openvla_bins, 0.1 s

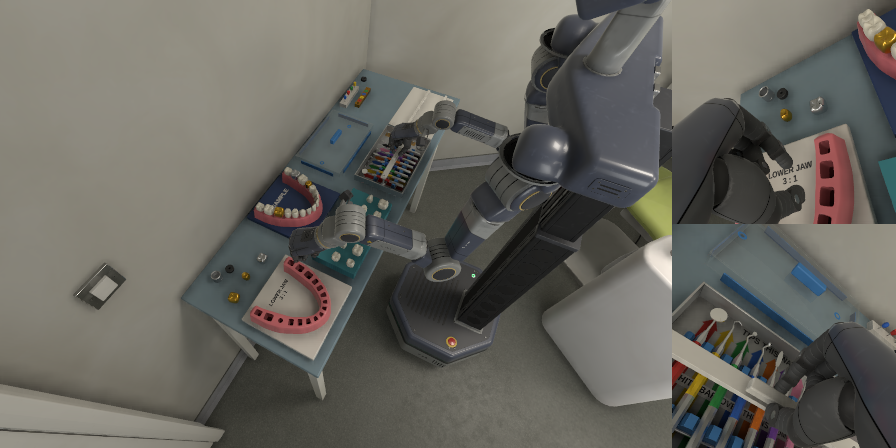R 224 -261 1283, -1 53 85, -88 -41 24, 0, tips 15 37 124, 16 59 125, 7 45 65, -10 42 58, -21 41 52. L -77 78 960, 0 54 84, 98 18 -12, 8, tips 15 -31 124, 15 -63 125, 6 -44 75, -10 -40 66, -21 -39 60. Base. Camera 1025, 0 -54 -84

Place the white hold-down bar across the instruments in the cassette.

128 130 131 128 128 128 0 128 128 128 128 128 128 128 128 128 128 128 128 128 128 128 128 128 128 128 128 128 22 128 128 128 128 128 128 128 128 128 128 128 128 128 128 128 128 128 128
